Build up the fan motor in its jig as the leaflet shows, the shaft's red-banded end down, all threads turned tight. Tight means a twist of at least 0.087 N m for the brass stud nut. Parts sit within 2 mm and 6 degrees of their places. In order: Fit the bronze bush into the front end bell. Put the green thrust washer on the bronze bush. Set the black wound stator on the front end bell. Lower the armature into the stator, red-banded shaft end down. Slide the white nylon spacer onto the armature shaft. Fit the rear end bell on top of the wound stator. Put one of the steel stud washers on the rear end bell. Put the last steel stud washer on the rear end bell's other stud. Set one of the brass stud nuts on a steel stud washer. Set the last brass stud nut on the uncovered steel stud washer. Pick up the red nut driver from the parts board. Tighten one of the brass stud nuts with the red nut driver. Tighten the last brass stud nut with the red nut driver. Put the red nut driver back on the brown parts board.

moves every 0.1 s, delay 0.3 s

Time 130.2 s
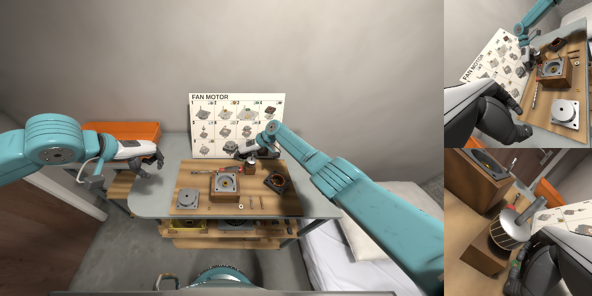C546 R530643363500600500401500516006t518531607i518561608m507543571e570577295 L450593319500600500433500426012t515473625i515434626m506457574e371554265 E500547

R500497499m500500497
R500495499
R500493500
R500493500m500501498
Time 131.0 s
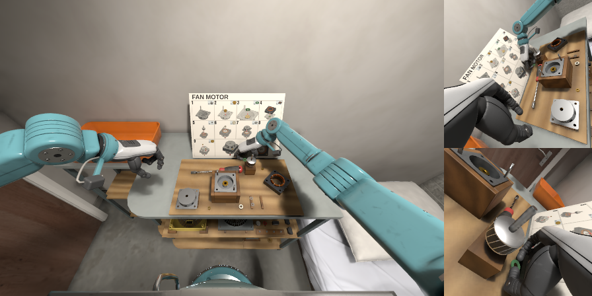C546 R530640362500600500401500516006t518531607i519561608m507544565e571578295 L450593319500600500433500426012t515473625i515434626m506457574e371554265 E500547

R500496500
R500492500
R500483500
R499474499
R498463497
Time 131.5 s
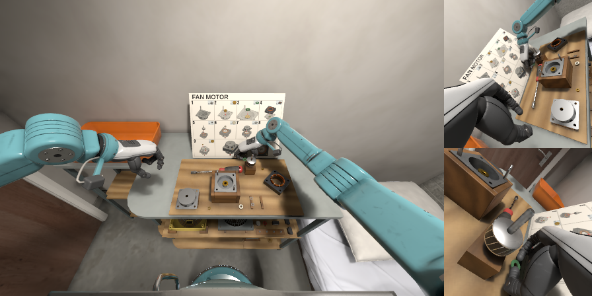C546 R530639362500600500401500516006t518531607i519561608m507544564e572578295 L450593319500600500433500426012t515473625i515434626m506457574e371554265 E500547

R496456493
R492455486499501500500
R486460478
R480474469
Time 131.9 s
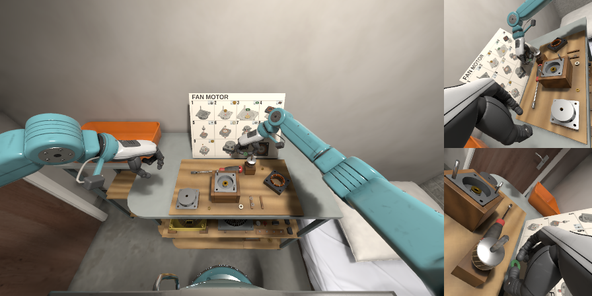C546 R529626361500600501401500516006t518531607i519561608m507544564e577576294 L450593319500600500433500426012t515473625i515434626m506457574e371554265 E500547

R476488462e513509490
R474499458
R473505457
R472510457
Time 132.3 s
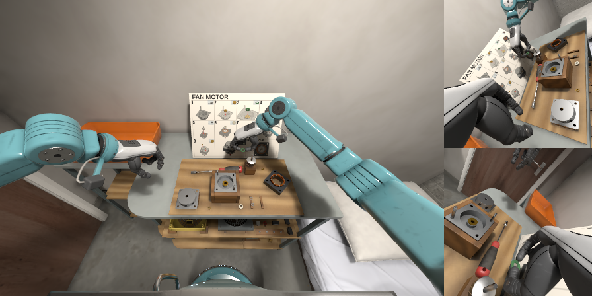C546 R523612351500600500402500517006t518531607i519561608m507544564e583576292 L450593319500600500433500426012t515473625i515434626m506457574e371554265 E500547

R474513460
R479516467500501501500
R485519476
R492517487
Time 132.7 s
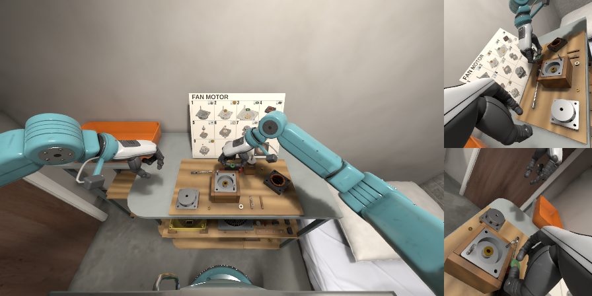C546 R511614334500600500402500517006t518531607i519561608m507544564e586582287 L450593319500600500433500426012t515473625i515434626m506457574e371554265 E500547

R497514495
R499508500t498502498i500495497
hold
R500500500
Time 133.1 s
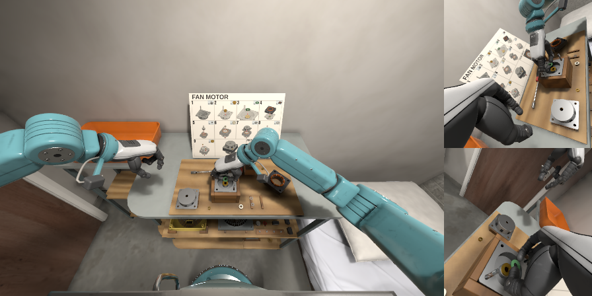C546 R505621325500600500402500518006t518531607i519561608m507544564e585588282 L450593319500600500433500426012t515473625i515434626m506457574e371554265 E500547

Rt499501499i501496498m500500501
Rt499500499m500500502
R501501499m500500503
R501502499
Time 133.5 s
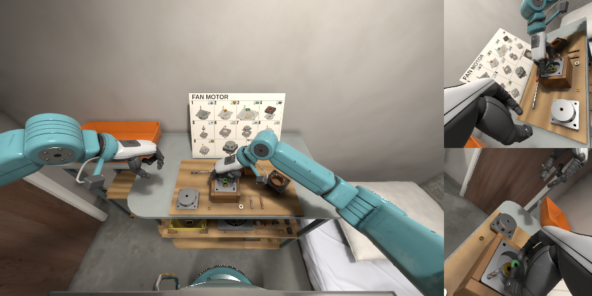C546 R505623325500600500402500518006t518531607i518561608m507544564e585589282 L450593319500600500433500426012t515473625i515434626m506457574e371554265 E500547

R500504499
R500505500
R500505500
R500503500
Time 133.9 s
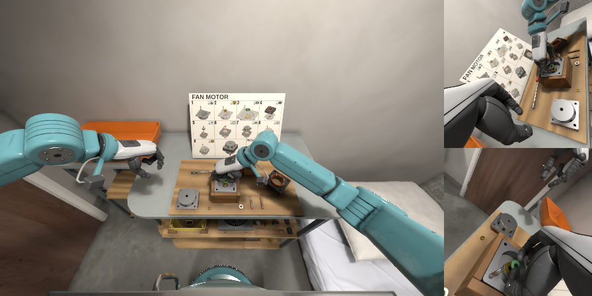C546 R505623325500600500402500518007t517530607i518560608m507544567e585589281 L450593319500600500433500426012t515473625i515434626m506457574e371554265 E500547

R500502500
R500502500
hold
hold
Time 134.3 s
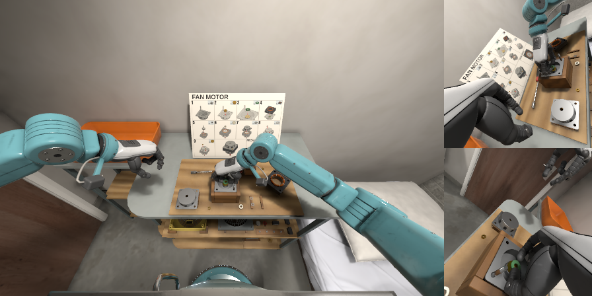C546 R505625325500600500402500518007t517530607i518560608m507544567e585589281 L450593319500600500433500426012t515473625i515434626m506457574e371554265 E500547

hold
Rt500501500i500499500
Rt501500500i500499500
Rt500499500i500501500
Rt500497500i500502500
hold
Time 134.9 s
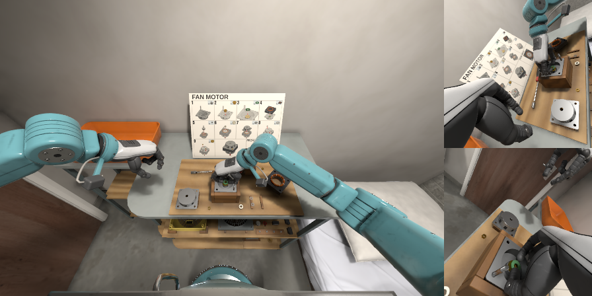C546 R505626325500600500402500518007t517530607i518560608m507544567e585589281 L450593319500600500433500426012t515473625i515434626m506457574e371554265 E500547

Rt500500499i500503500m500499503
R500498500t500501500i499502500m500499505
R500495500m500499505
R500486500m500500504
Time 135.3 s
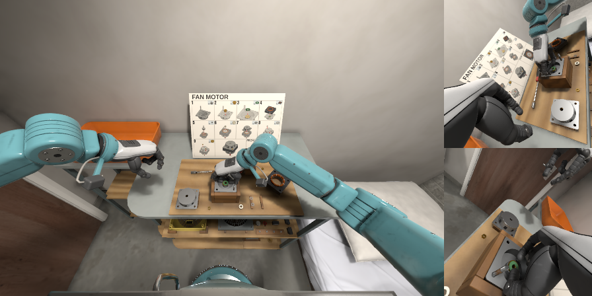C546 R505625325500600500402500518010t517528607i518562608m507545567e585589281 L450593319500600500433500426012t515473625i515434626m506457574e371554265 E500547

R500475500
R500467500
R500464500
R500472500
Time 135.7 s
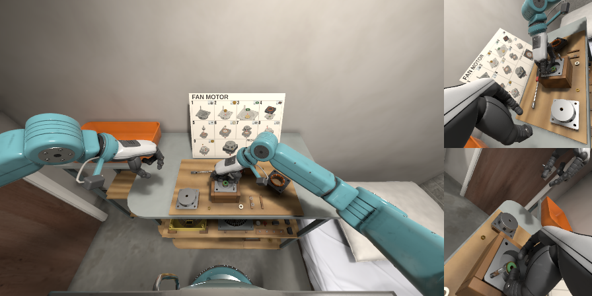C546 R505623325500600500402500518010t518529607i518564608m507543573e585589281 L450593319500600500433500426012t515473625i515434626m506457574e371554265 E500547

R500486500
hold
hold
hold
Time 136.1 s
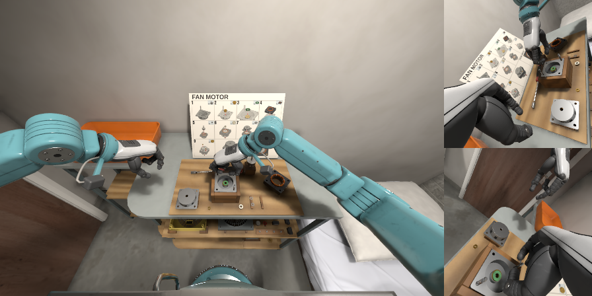C546 R505609325500600500402500518010t518529607i518564608m507543574e586584285 L450593319500600500433500426012t515473625i515434626m506457574e371554265 E500547

Rt500500501i500502502m500500501
Rt501493509i499510511m499501510
Rt501482516i499523516m498514535
Rt500469516i502535513m499537547
Rt498469508i504528505m499558538
Rt498476501i504515500m500544518
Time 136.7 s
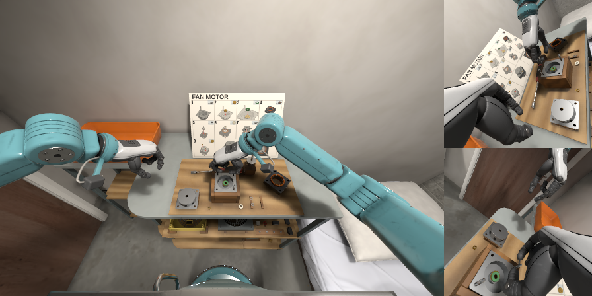C546 R505609325500600500402500518013t518528609i517567612m506543576e586584286 L450593319500600500433500426012t515473625i515434626m506457574e371554265 E500547

Rt498488498i505506499m502526502
Rm502512499
hold
Rt499499500i501501500
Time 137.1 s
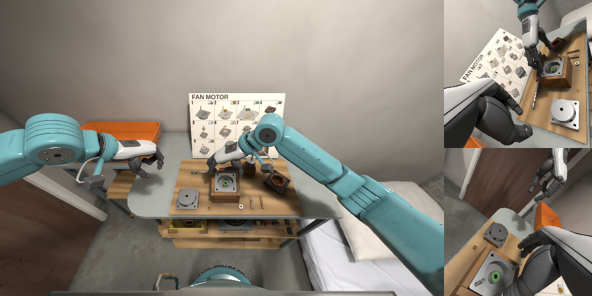C546 R505609325500600500402500518091t517493624i520603625m505594626e586584286 L450593319500600500433500426012t515473625i515434626m506457574e371554265 E500547

Rt499503501i501498500m500498500
R505499501500501500500t500506502i500498501
R513498502500503500500t500501500m500499500
R526500504500506500500t500501500i500499500m500498500
